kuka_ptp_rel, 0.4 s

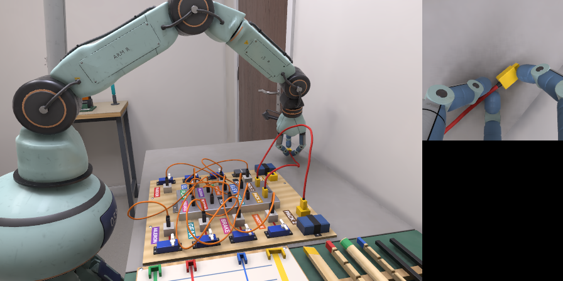R joints -8 46 73 21 44 -17, 623 157 30, 13 29 -95, 97 15 18, 24, tips 0 -10 147, 33 18 148, -10 5 147. Torso joints 270. Base. Camera 227 -670 367, 15 94 -31, 99 -17 -4

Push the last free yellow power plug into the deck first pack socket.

PTP_REL {A1 4.26, A2 -1.75, A3 7.22, A4 22.97, A5 -3.35, A6 -19.23}
GRIP(22.7)
SET_index({index_x 1.7, index_y 1.6, index_z -1.4})
